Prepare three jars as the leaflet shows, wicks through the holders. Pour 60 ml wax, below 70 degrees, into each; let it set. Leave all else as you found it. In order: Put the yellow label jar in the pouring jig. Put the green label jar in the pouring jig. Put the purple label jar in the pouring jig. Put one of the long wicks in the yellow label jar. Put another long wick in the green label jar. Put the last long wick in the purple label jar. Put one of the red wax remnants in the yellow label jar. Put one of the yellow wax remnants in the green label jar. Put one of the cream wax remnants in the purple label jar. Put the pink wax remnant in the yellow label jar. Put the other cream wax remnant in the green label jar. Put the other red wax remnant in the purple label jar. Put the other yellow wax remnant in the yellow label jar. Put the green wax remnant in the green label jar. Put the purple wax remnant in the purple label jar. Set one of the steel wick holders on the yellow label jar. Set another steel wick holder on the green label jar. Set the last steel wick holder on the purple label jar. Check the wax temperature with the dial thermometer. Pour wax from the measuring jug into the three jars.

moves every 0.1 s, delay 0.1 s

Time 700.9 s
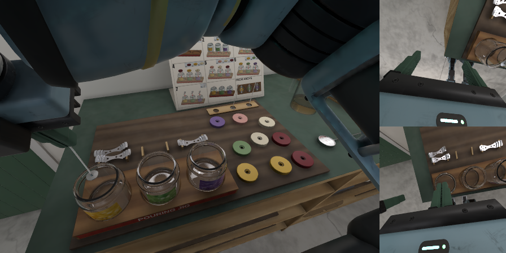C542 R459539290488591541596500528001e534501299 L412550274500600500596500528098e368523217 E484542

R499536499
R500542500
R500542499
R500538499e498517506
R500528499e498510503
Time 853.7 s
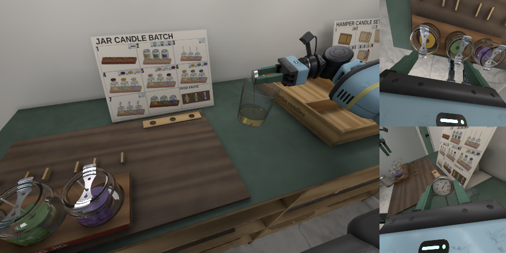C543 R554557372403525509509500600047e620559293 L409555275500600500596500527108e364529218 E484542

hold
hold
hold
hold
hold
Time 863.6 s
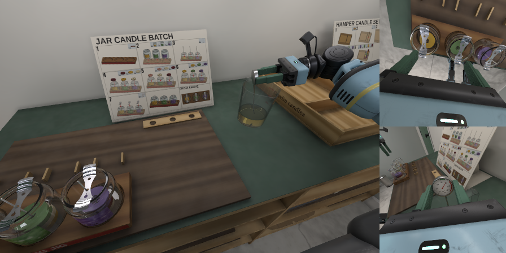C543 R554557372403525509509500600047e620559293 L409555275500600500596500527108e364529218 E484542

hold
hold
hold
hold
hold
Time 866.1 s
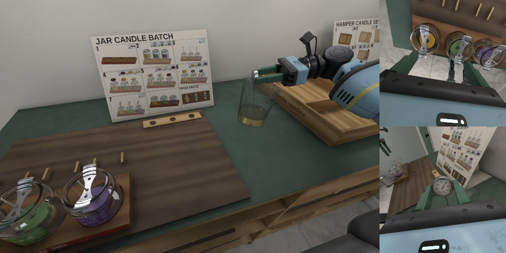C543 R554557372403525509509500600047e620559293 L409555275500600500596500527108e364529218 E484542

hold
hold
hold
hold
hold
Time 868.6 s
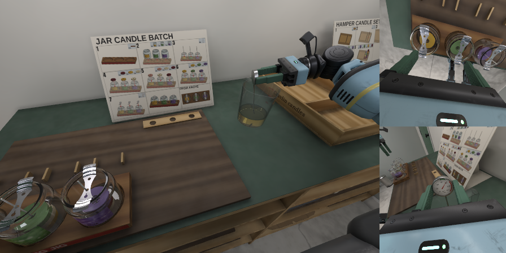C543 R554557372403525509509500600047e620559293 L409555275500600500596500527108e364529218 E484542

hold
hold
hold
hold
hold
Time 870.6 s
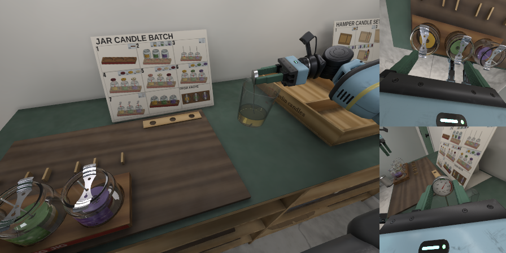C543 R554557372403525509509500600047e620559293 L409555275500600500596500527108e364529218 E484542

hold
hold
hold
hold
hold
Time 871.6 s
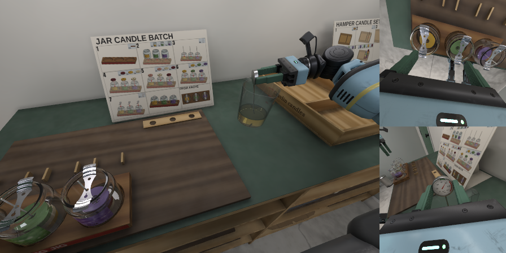C543 R554557372403525509509500600047e620559293 L409555275500600500596500527108e364529218 E484542

hold
hold
hold
hold
hold
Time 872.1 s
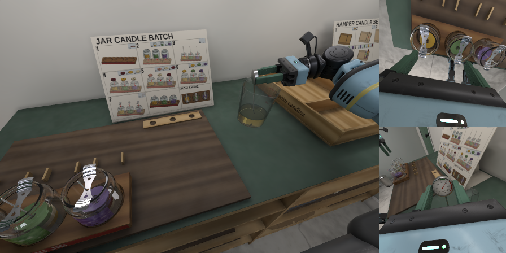C543 R554557372403525509509500600047e620559293 L409555275500600500596500527108e364529218 E484542

hold
hold
hold
hold
hold
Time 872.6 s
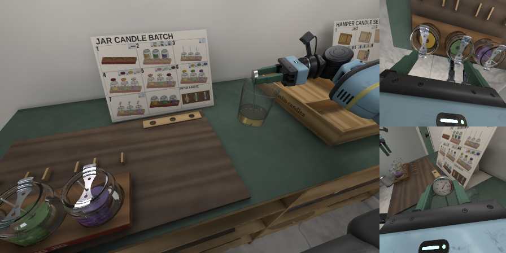C543 R554557372403525509509500600047e620559293 L409555275500600500596500527108e364529218 E484542

hold
hold
hold
hold
hold
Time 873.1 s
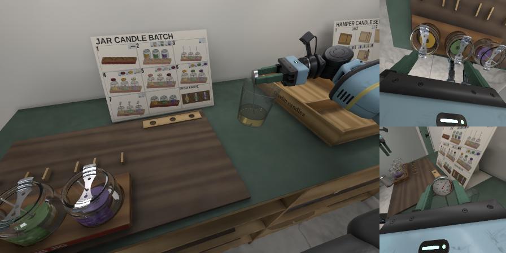C543 R554557372403525509509500600047e620559293 L409555275500600500596500527108e364529218 E484542

hold
hold
hold
hold
hold
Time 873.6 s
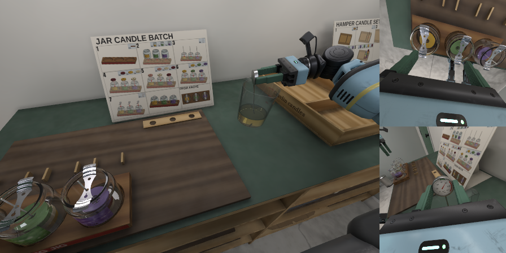C543 R554557372403525509509500600047e620559293 L409555275500600500596500527108e364529218 E484542

hold
hold
hold
hold
hold
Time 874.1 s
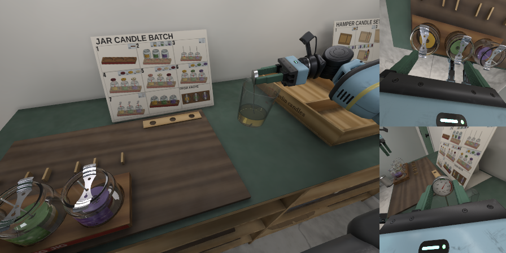C543 R554557372403525509509500600047e620559293 L409555275500600500596500527108e364529218 E484542

hold
hold
hold
hold
hold
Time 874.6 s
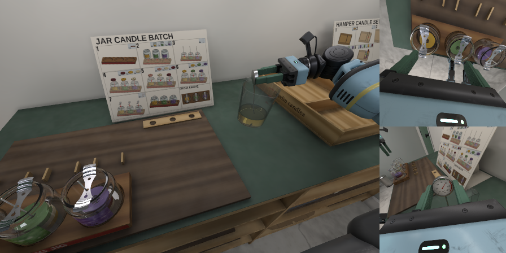C543 R554557372403525509509500600047e620559293 L409555275500600500596500527108e364529218 E484542

hold
hold
hold
hold
hold
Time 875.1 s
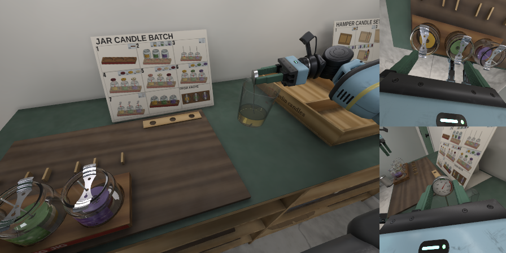C543 R554557372403525509509500600047e620559293 L409555275500600500596500527108e364529218 E484542

hold
hold
hold
hold
hold
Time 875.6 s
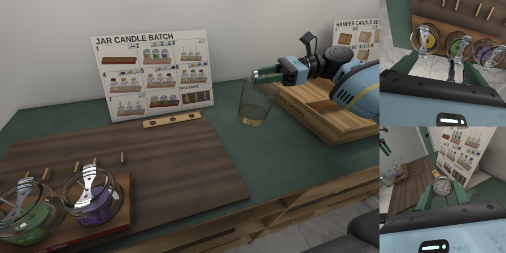C543 R554557372403525509509500600047e620559293 L409555275500600500596500527108e364529218 E484542

hold
hold
hold
hold
hold
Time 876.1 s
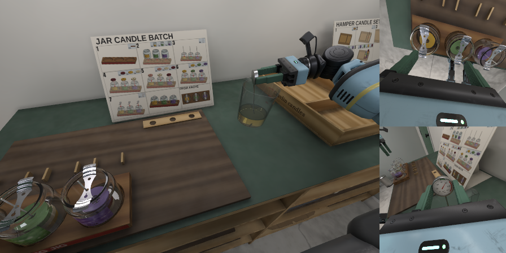C543 R554557372403525509509500600047e620559293 L409555275500600500596500527108e364529218 E484542

hold
hold
hold
hold
hold
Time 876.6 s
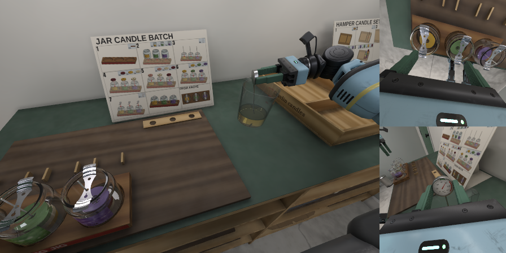C543 R554557372403525509509500600047e620559293 L409555275500600500596500527108e364529218 E484542

hold
hold
hold
hold
hold
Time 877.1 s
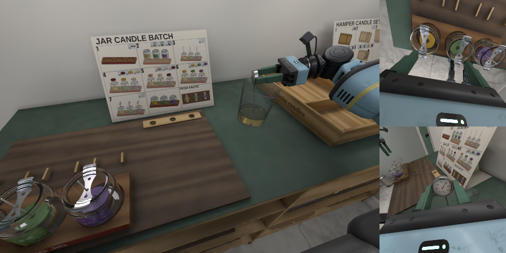C543 R554557372403525509509500600047e620559293 L409555275500600500596500527108e364529218 E484542

hold
hold
hold
hold
hold
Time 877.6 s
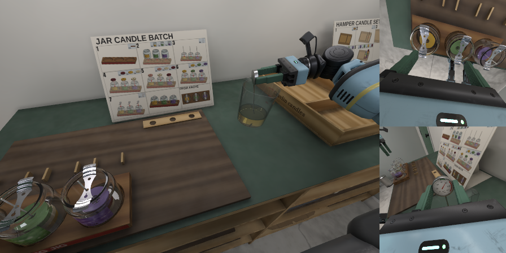C543 R554557372403525509509500600047e620559293 L409555275500600500596500527108e364529218 E484542

hold
hold
hold
hold
hold
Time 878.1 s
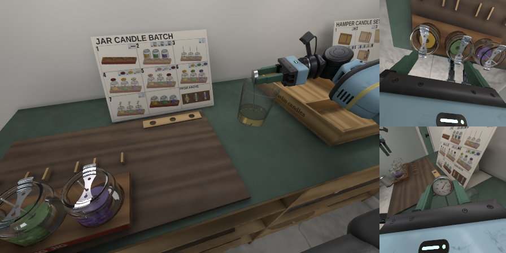C543 R554557372403525509509500600047e620559293 L409555275500600500596500527108e364529218 E484542

hold
hold
hold
hold
hold
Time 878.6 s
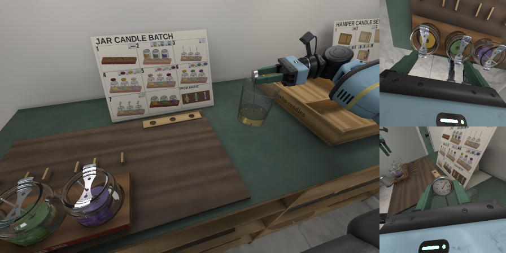C543 R554557372403525509509500600047e620559293 L409555275500600500596500527108e364529218 E484542

hold
hold
hold
hold
hold
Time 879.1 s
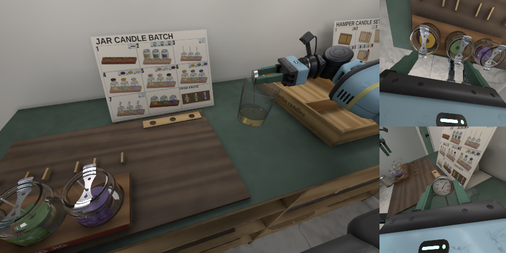C543 R554557372403525509509500600047e620559293 L409555275500600500596500527108e364529218 E484542

hold
hold
hold
hold
hold
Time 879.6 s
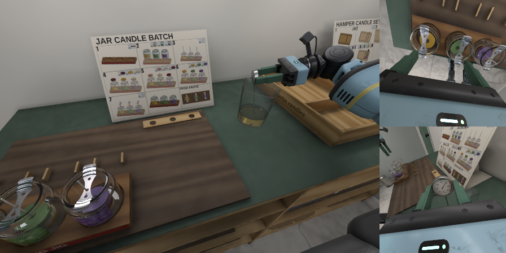C543 R554557372403525509509500600047e620559293 L409555275500600500596500527108e364529218 E484542

hold
hold
hold
hold
hold
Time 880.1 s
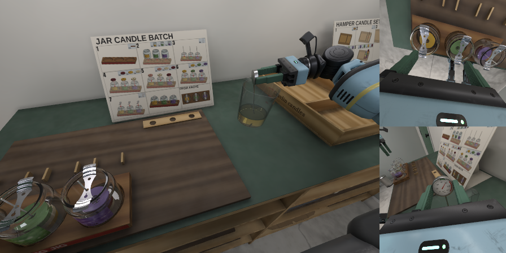C543 R554557372403525509509500600047e620559293 L409555275500600500596500527108e364529218 E484542

hold
hold
hold
hold
hold
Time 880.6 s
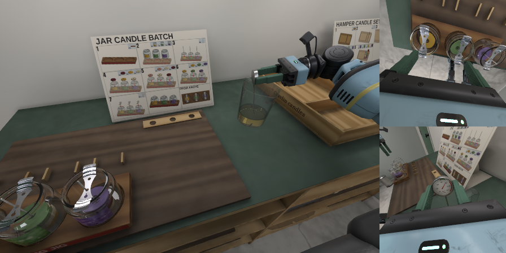C543 R554557372403525509509500600047e620559293 L409555275500600500596500527108e364529218 E484542

hold
hold
hold
hold
hold
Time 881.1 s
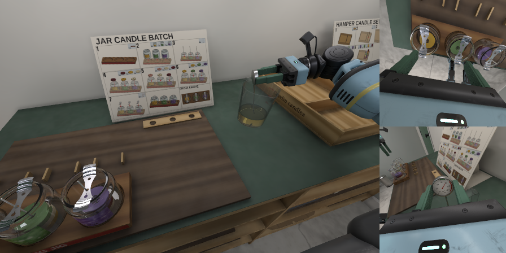C543 R554557372403525509509500600047e620559293 L409555275500600500596500527108e364529218 E484542

hold
hold
hold
hold
hold
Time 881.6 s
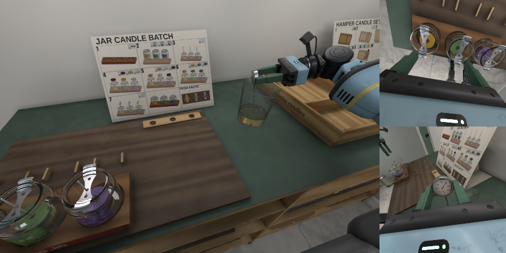C543 R554557372403525509509500600047e620559293 L409555275500600500596500527108e364529218 E484542

hold
hold
hold
hold
hold
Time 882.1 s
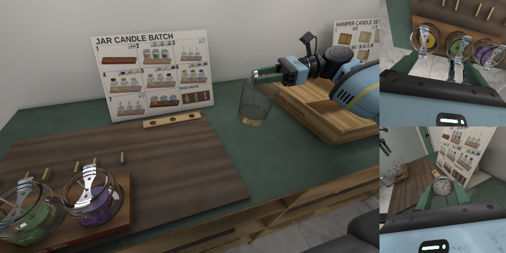C543 R554557372403525509509500600047e620559293 L409555275500600500596500527108e364529218 E484542

hold
hold
hold
hold
hold
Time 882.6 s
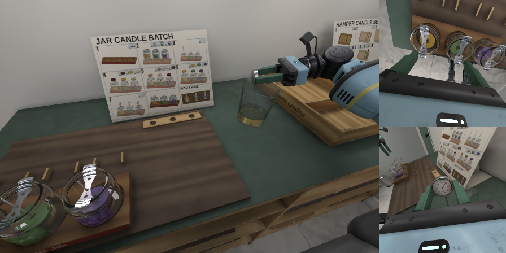C543 R554557372403525509509500600047e620559293 L409555275500600500596500527108e364529218 E484542

hold
hold
hold
hold
hold
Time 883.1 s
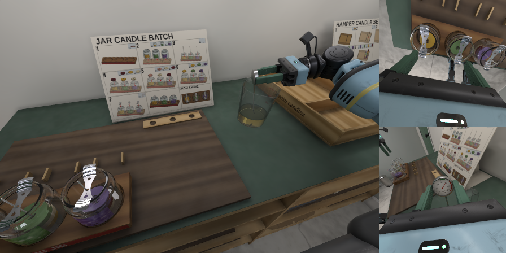C543 R554557372403525509509500600047e620559293 L409555275500600500596500527108e364529218 E484542

hold
hold
hold
hold
hold
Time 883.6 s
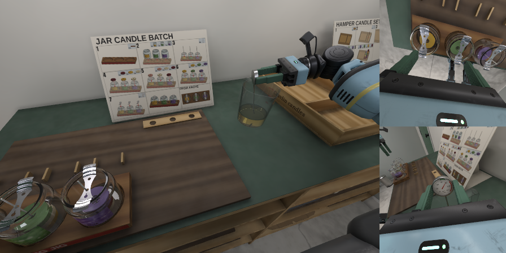C543 R554557372403525509509500600047e620559293 L409555275500600500596500527108e364529218 E484542

hold
hold
hold
hold
hold
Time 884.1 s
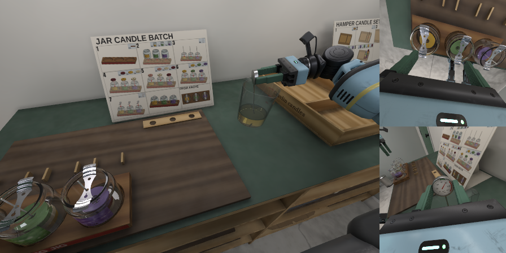C543 R554557372403525509509500600047e620559293 L409555275500600500596500527108e364529218 E484542

hold
hold
hold
hold
hold
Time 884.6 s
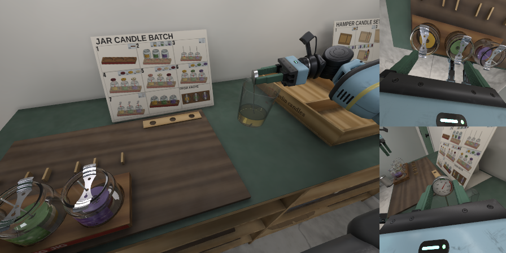C543 R554557372403525509509500600047e620559293 L409555275500600500596500527108e364529218 E484542

hold
hold
hold
hold
hold
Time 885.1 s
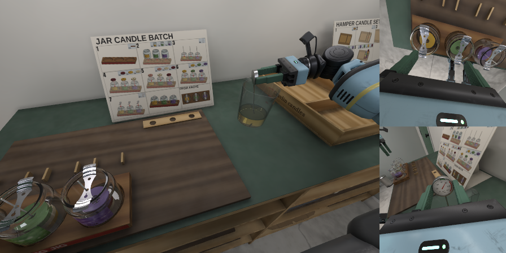C543 R554557372403525509509500600047e620559293 L409555275500600500596500527108e364529218 E484542

hold
hold
hold
hold
hold
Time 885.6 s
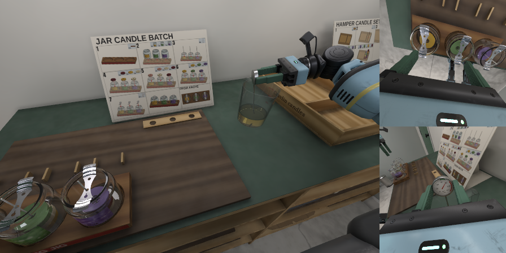C543 R554557372403525509509500600047e620559293 L409555275500600500596500527108e364529218 E484542

hold
hold
hold
hold
hold
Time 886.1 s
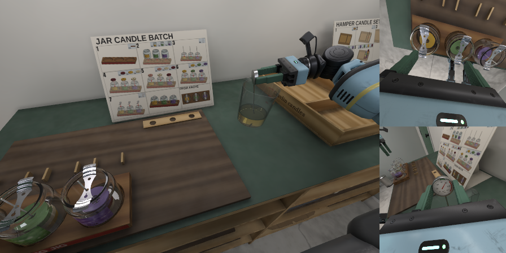C543 R554557372403525509509500600047e620559293 L409555275500600500596500527108e364529218 E484542

hold
hold
hold
hold
hold
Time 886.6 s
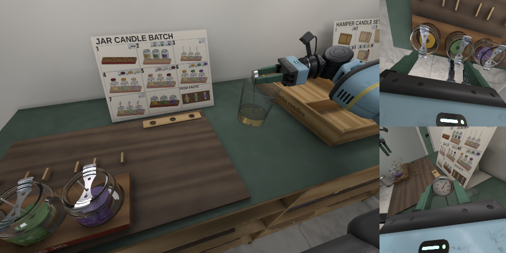C543 R554557372403525509509500600047e620559293 L409555275500600500596500527108e364529218 E484542

hold
hold
hold
hold
hold
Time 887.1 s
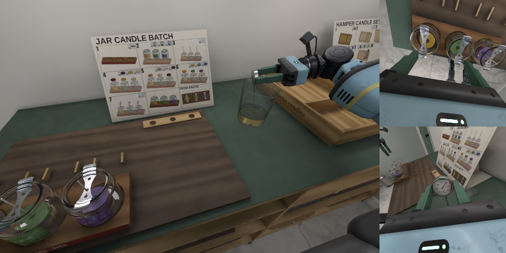C543 R554557372403525509509500600047e620559293 L409555275500600500596500527108e364529218 E484542

hold
hold
hold
hold
hold
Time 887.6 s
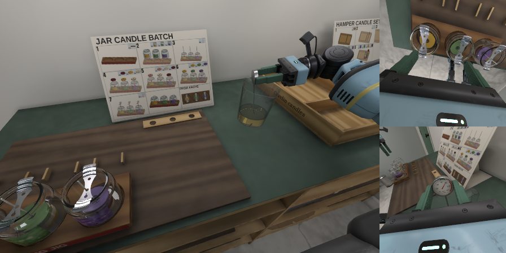C543 R554557372403525509509500600047e620559293 L409555275500600500596500527108e364529218 E484542

hold
hold
hold
hold
hold
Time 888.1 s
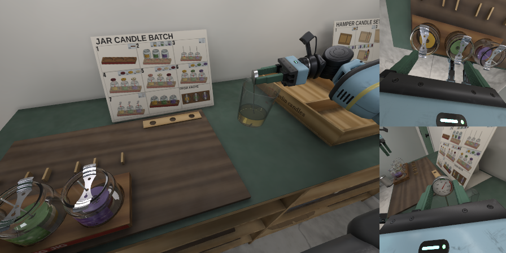C543 R554557372403525509509500600047e620559293 L409555275500600500596500527108e364529218 E484542

hold
hold
hold
hold
hold
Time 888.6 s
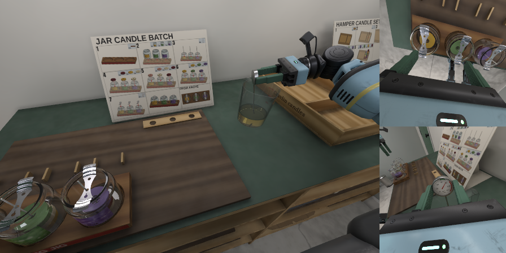C543 R554557372403525509509500600047e620559293 L409555275500600500596500527108e364529218 E484542

hold
hold
hold
hold
hold
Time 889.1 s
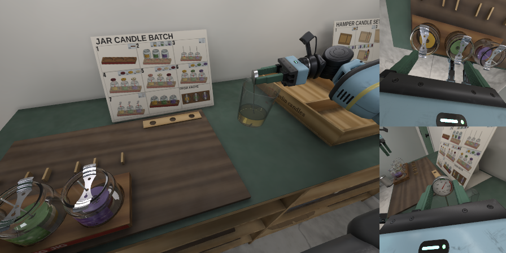C543 R554557372403525509509500600047e620559293 L409555275500600500596500527108e364529218 E484542

hold
hold
hold
hold
hold
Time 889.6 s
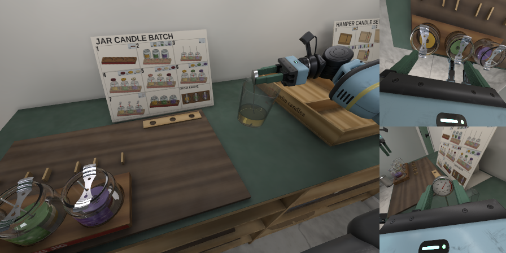C543 R554557372403525509509500600047e620559293 L409555275500600500596500527108e364529218 E484542

hold
hold
hold
hold
hold
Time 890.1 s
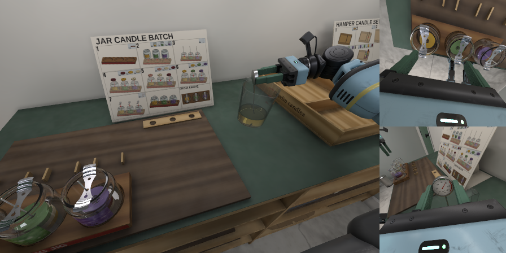C543 R554557372403525509509500600047e620559293 L409555275500600500596500527108e364529218 E484542

hold
hold
hold
hold
hold
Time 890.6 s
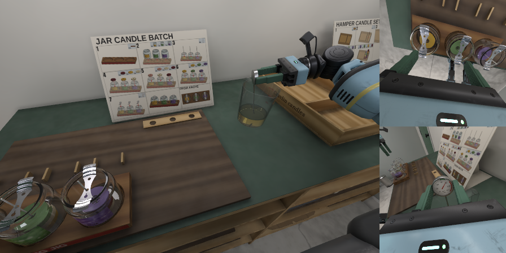C543 R554557372403525509509500600047e620559293 L409555275500600500596500527108e364529218 E484542

hold
hold
hold
hold
hold
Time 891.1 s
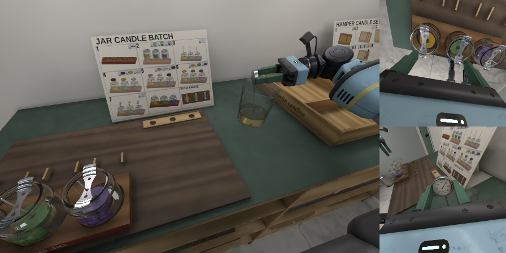C543 R554557372403525509509500600047e620559293 L409555275500600500596500527108e364529218 E484542

hold
hold
hold
hold
hold
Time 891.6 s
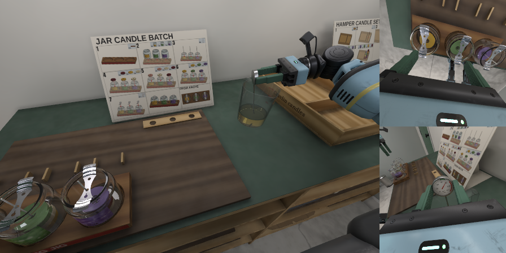C543 R554557372403525509509500600047e620559293 L409555275500600500596500527108e364529218 E484542

hold
hold
hold
hold
hold
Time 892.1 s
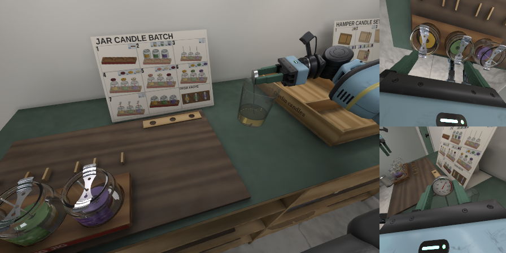C543 R554557372403525509509500600047e620559293 L409555275500600500596500527108e364529218 E484542

hold
hold
hold
hold
hold
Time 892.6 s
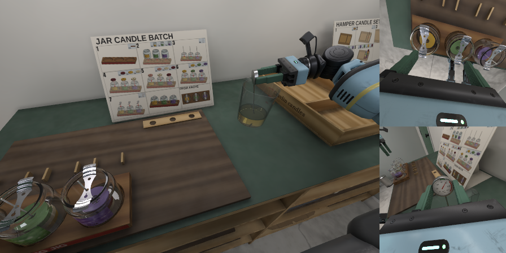C543 R554557372403525509509500600047e620559293 L409555275500600500596500527108e364529218 E484542

hold
hold
hold
hold
hold
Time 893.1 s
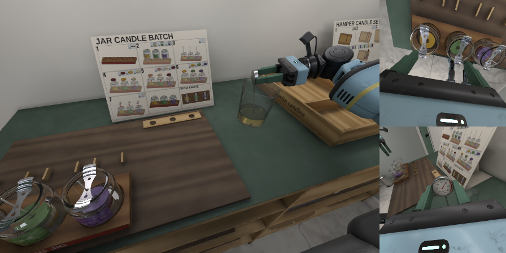C543 R554557372403525509509500600047e620559293 L409555275500600500596500527108e364529218 E484542

hold
hold
hold
hold
hold
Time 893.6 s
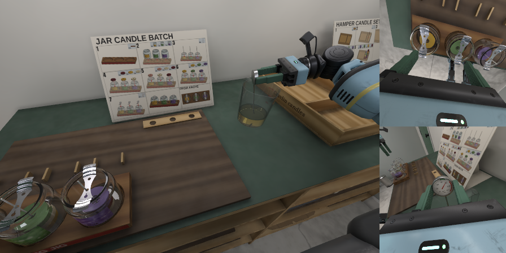C543 R554557372403525509509500600047e620559293 L409555275500600500596500527108e364529218 E484542

hold
hold
hold
hold
hold
